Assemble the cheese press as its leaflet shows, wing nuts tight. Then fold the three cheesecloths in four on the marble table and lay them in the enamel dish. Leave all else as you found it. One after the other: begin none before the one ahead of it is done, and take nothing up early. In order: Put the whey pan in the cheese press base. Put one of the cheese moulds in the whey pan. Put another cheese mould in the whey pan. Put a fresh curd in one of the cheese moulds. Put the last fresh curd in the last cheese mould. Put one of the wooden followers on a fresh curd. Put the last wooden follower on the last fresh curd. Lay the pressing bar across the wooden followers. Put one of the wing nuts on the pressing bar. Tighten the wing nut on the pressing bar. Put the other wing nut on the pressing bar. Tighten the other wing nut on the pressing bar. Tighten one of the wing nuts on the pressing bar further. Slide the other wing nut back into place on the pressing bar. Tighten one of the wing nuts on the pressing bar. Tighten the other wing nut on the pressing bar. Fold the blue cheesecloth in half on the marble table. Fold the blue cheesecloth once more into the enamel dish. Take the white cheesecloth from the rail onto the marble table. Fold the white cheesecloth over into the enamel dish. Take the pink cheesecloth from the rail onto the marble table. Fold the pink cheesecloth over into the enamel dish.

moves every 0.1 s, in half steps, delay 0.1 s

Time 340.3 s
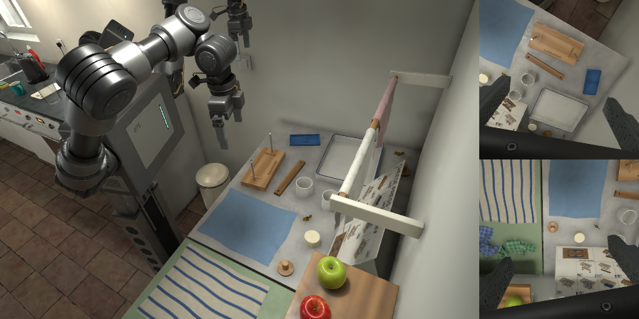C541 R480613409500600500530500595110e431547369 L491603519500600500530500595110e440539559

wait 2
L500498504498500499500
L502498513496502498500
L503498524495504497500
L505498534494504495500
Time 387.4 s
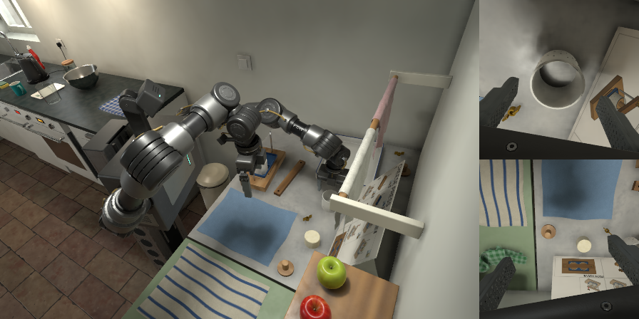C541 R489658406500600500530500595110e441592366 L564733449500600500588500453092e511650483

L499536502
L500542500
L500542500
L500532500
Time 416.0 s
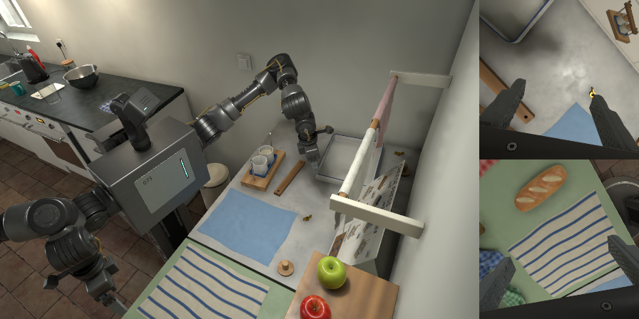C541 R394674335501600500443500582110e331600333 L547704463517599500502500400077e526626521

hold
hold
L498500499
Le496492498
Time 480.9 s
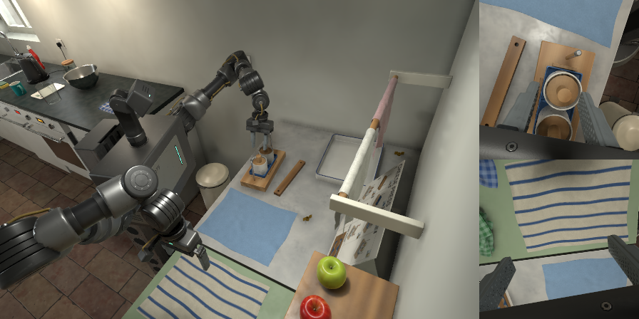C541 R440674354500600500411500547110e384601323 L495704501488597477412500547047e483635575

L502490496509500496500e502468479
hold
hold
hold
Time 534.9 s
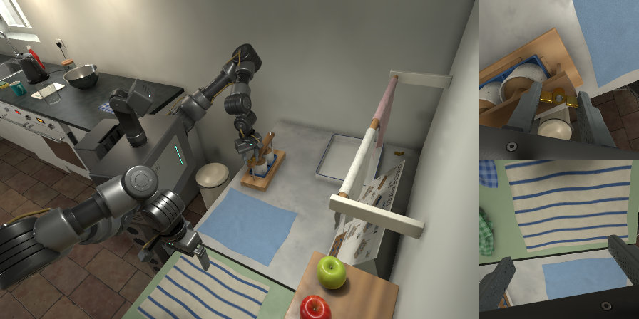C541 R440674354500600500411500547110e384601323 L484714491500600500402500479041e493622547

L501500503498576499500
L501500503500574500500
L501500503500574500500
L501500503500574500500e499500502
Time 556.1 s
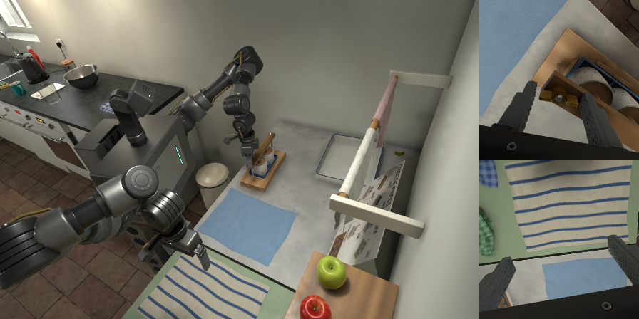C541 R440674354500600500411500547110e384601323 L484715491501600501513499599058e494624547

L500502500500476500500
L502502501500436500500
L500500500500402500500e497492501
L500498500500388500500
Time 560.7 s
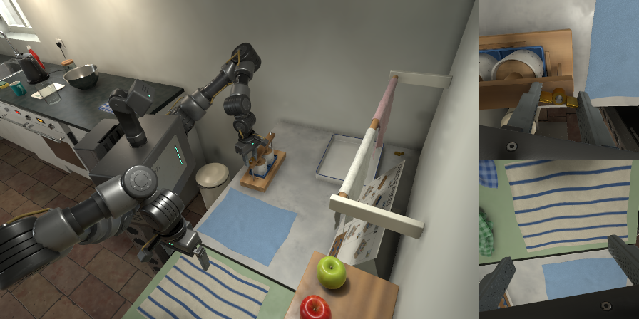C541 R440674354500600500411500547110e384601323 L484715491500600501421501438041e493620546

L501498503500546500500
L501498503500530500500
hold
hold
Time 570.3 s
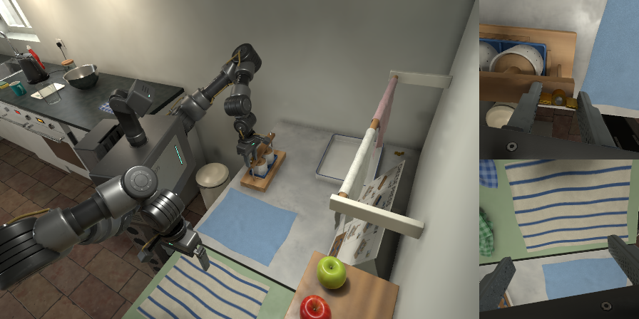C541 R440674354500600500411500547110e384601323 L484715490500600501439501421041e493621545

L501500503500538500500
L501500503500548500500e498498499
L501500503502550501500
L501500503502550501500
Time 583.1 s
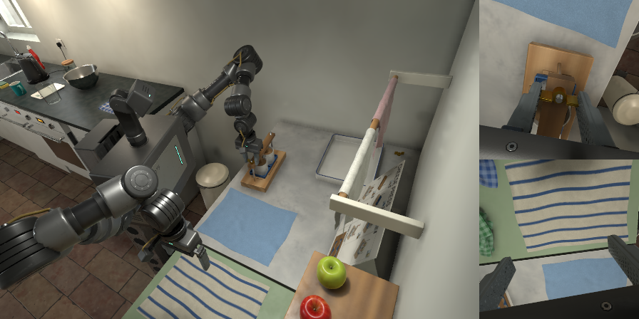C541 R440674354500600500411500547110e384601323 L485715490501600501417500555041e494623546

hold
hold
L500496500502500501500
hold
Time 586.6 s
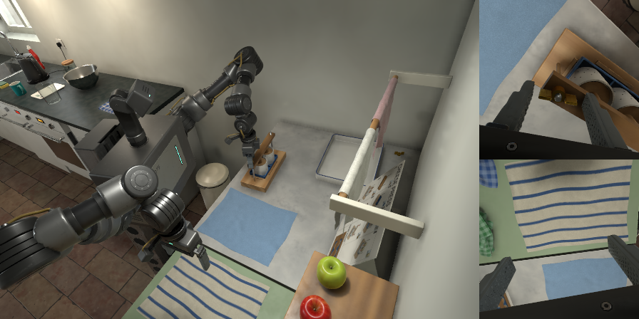C541 R440674354500600500411500547110e384601323 L485715491500600500513500599058e494624547

hold
hold
L500502500
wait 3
L498494499e495488497
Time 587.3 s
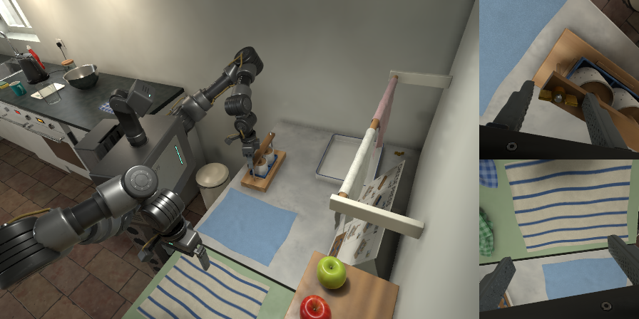C541 R440674354500600500411500547110e384601323 L485715491500600500513500599058e494625547

L500486500
L500474500500498500500
L503466499500496500500
L505462498500490500500
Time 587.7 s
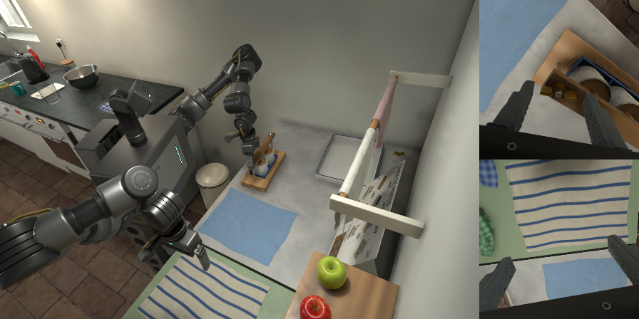C541 R440674354500600500411500547110e384601323 L485711490500600500511500599058e492621548

L509464496500482500495
L514474494500474500500
L517482493500468500492
L521488495500464500500
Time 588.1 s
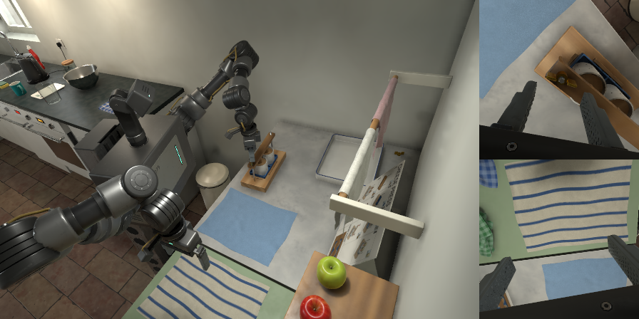C541 R440674354500600500411500547110e384601323 L487705489500600500495500600050e490618548

L521488495501462498497
L521488495501462498500e496490495
L520488492500462500500e494488495
L519490494500466500500e491484495
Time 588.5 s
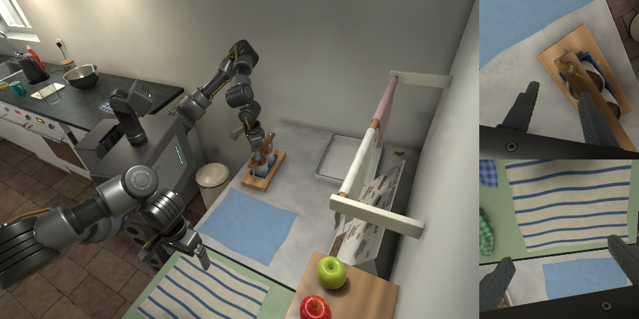C541 R440674354500600500411500547110e384601323 L492703488500600501469500595047e489617547

L516492495500470500497e490478493
L513494498500478500500e492482494
L508496497498486499500
hold
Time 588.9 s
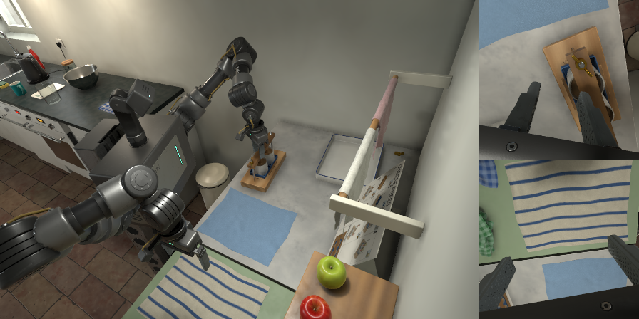C541 R440674354500600500411500547110e384601323 L494702488500600500454500589044e488614546

hold
hold
B500500504
B500500515
B500500531
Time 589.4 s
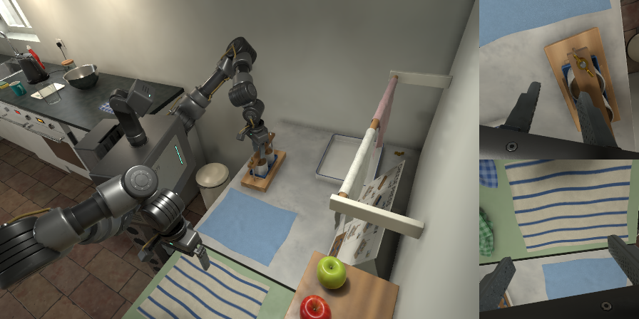C541 R440674355500600500411500546110e386601323 L494701488500600500453500588044e487614548

R503500504 B500500547
L500500504500498500500 B500500560
B500500568
R501498503 L498500504 B500500573
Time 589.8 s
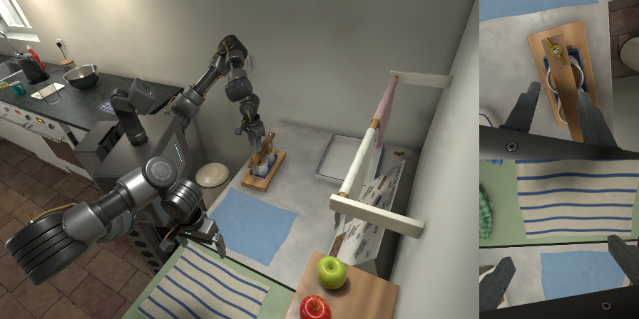C541 R455674365500600500406500533110e408601326 L489702504500600500441500580044e472614564

B500500574
B500500570
B500500562
B500500550
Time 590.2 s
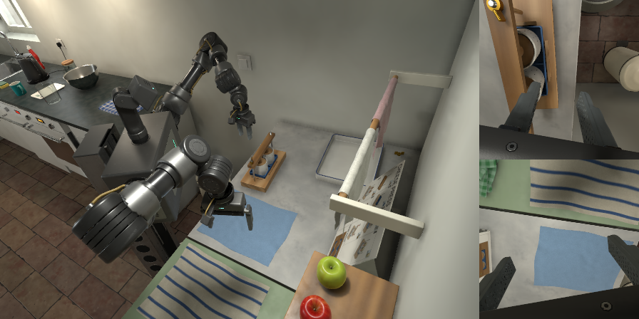C541 R473674382500600500401500513110e434601335 L477702526500600500425500567044e449614581

R499500497 L501498498 B500500535
L502498496 B500500518
R498500495 B506500505
L500500496 B520500499
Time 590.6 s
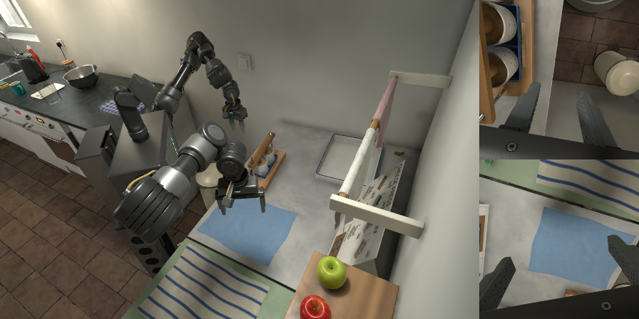C541 R479674391500600500400500505110e443601339 L472701535500600500420500560044e442614585

B536500499
B548500499
B552500499
B548500499
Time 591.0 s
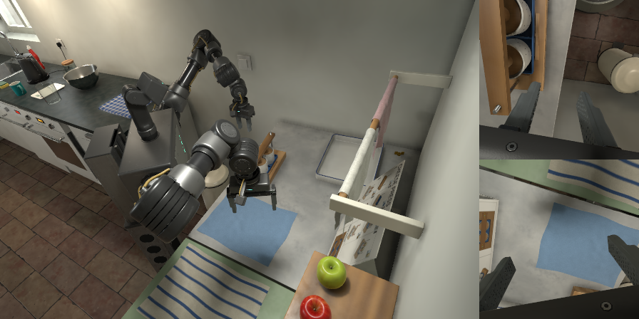C541 R494674392500600500400500505110e459601341 L487701536500600500420500560044e459614587

B536500500
L490494497 B518500500
R488496498 L490494497501502498500 B505500496
L491496500 B501500488
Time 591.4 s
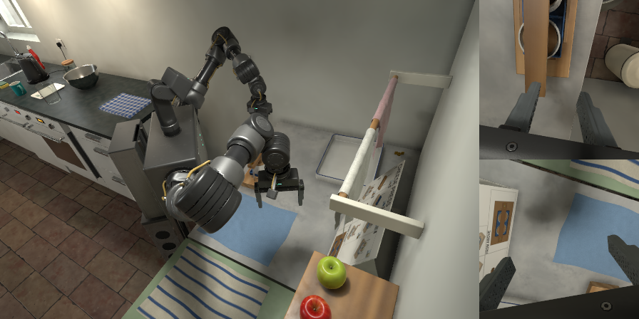C541 R507674394500600500400500505110e469601342 L500702538499600500420500560044e469614588

B502500477
R504502497 L505502498 B503500466
B505500455
B506500446
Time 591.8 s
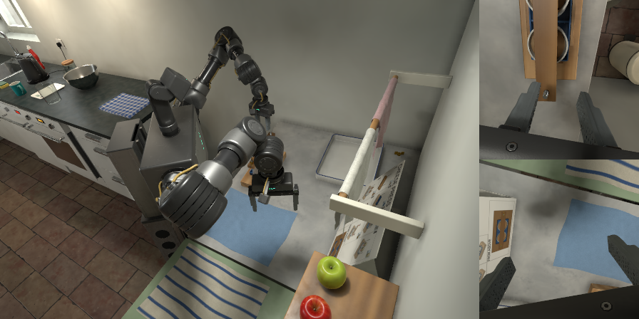C541 R502674387500600500401500512110e459601337 L506702531500600500425500566044e481614582

B507500439
R496500498 L498498499 B508499431
R498500499 B508499425
B509499420
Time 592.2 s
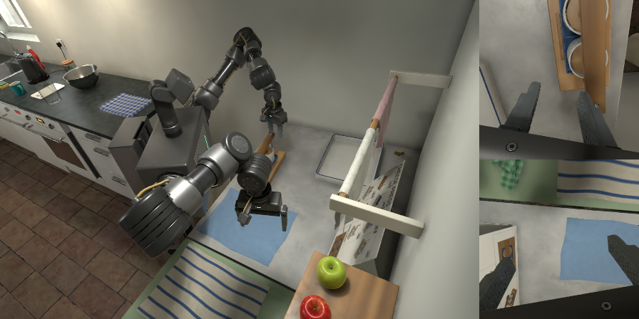C541 R491674373500600500404500527110e444601331 L517701515500600500436500577044e499614571

R499500497 L499500497 B509499418
B510499416
B510499414
B510499417
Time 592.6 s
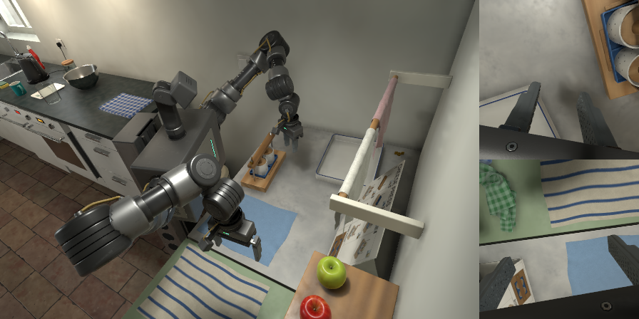C541 R468674354500600500414500551110e408601326 L531701483500600500459500591044e531614539

B509499418
B508499422
B508499428
B508499434
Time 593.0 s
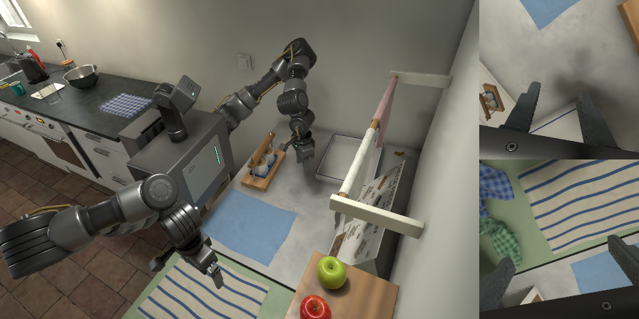C541 R445674342500600500428500570110e380601329 L536702454500600500480500598044e548614509

B507499442
B505499449
R502500501 B504499460
B503500470
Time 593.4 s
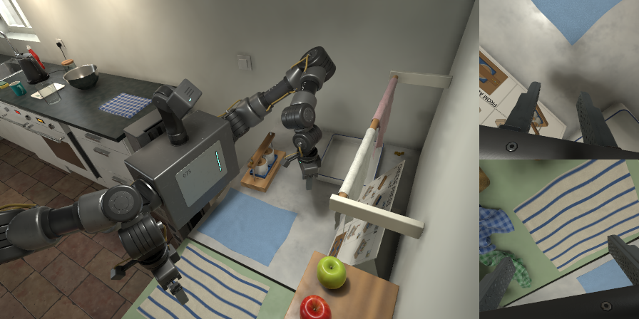C541 R428674337500600500440500580110e363601334 L535702433500600500496500600044e556614487

L501500503 B502500481
R504500502 L503500504 B501500491
hold
hold
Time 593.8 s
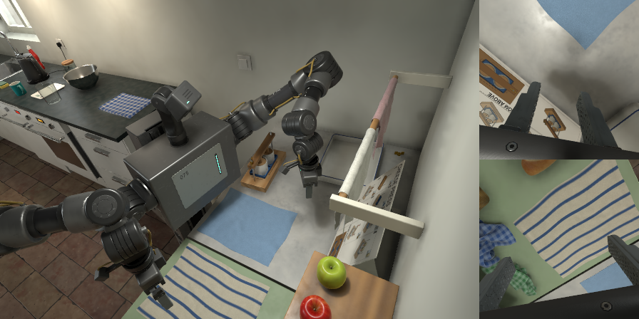C541 R423674337500600500444500583110e359601336 L534701428501600500501500600044e557614482

hold
hold
L503502504500496500500
L509506509500490500500
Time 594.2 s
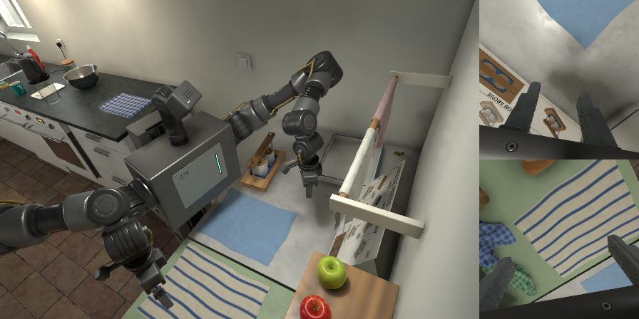C541 R423674337500600500444500583110e360601336 L534701428501600500501500600044e557614483

L516514517499482502500
L521520525501476503500
L526524532501468503500
L531528535499464502500
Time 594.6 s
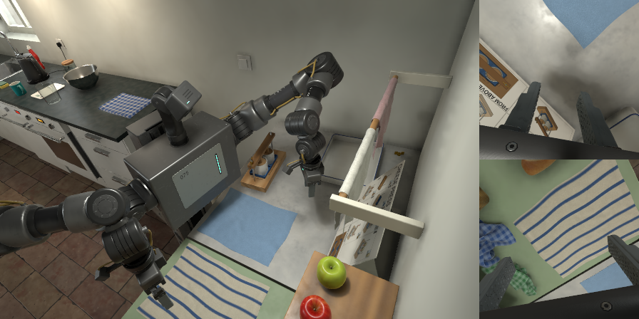C541 R423674337500600500444500583110e360601336 L538704432499600500488499599044e560618488

L533530536498462504500
L532530537498462504500
L532528537499462502500
L534528538499460502500
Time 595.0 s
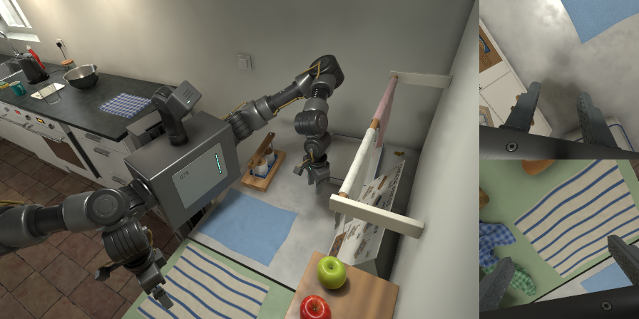C541 R423674337500600500444500583110e360601336 L544710439497600499462500593044e564625497

L533528536499462502500e507526547
L533530536499462502500
L534528534499462502500
L533528536498460504500
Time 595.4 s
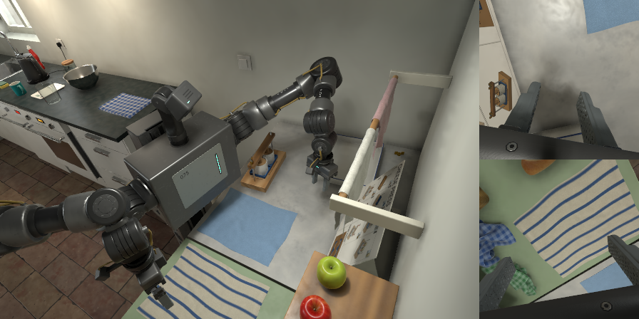C541 R423674337500600500444500583110e360601336 L551716446496600497439500579044e565631507

L533530536497460501500
L532530537497462501500
L533528536497462501500
L535528537497462501500
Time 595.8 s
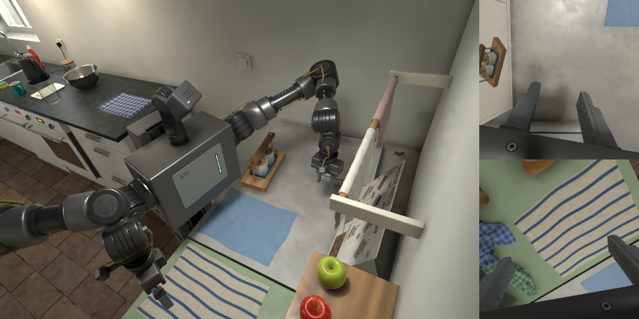C541 R423674337500600500444500583110e360601336 L558722453495600494420500560044e565638517

L535530537497462501500
L533530536497462501500
L534526534497462501500e491526538
L535522532497462501500e489520537
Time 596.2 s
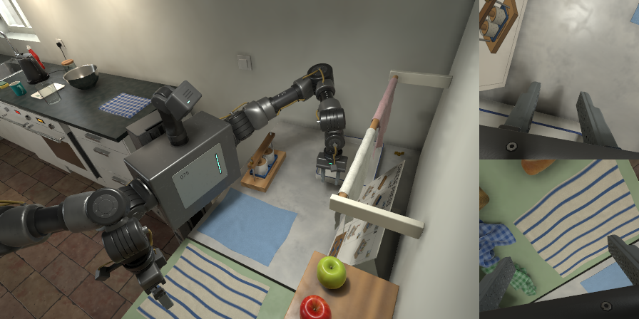C541 R423674337500600500444500583110e360601336 L565728460496600491407500536044e564645526

L535518532496462500500
L537514533496460500500
L540508532494462499500
L540506528494462499500
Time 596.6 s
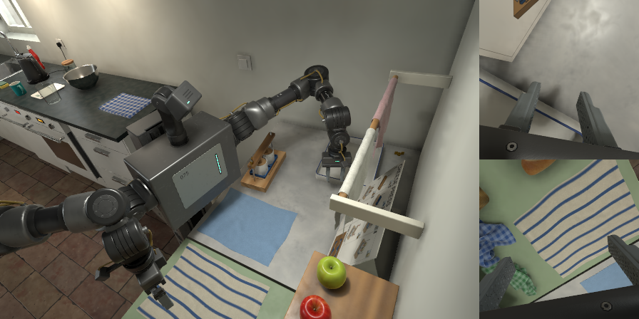C541 R423674337500600500444500583110e360601336 L572732467499599488400500509044e561650535

L540504528494462499500
L540504528494462499500
L539504529494462499500
L541504530494462499500
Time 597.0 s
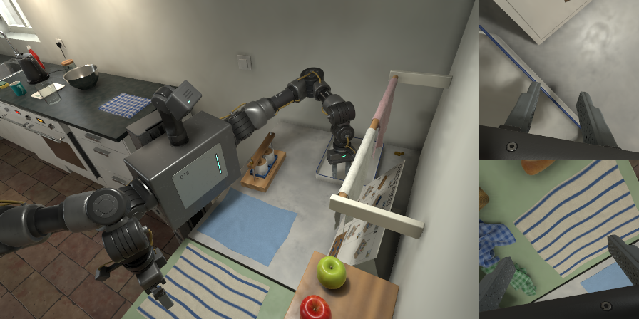C541 R423674337500600500444500583110e360601336 L580733473503598483401500483044e558655541

L541502529495462497500
L541502529495462497500
L541502529495462497500
L541504530496462495500
